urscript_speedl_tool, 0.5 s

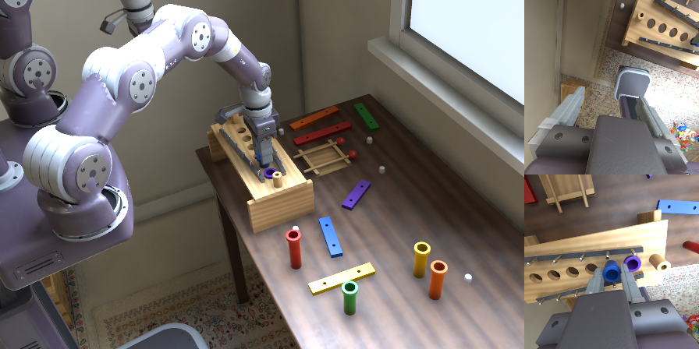R -84 869 1086, 0 100 0, 38 0 -92, 33. L -344 679 1245, 0 100 0, 49 0 -87, 94. Base. Camera 1743, -7 65 76, 100 10 0

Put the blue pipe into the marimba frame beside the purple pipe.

speedl(in_tool([0.000, -0.001, 0.021, 0.00, 0.00, 0.00]), a=5) # right
rq_move(255) # right
speedl(in_tool([0.000, 0.000, 0.000, 0.00, 0.00, 0.00]), a=5) # left
rq_move(0) # left
set_base([0.000, 0.000, 0.000])
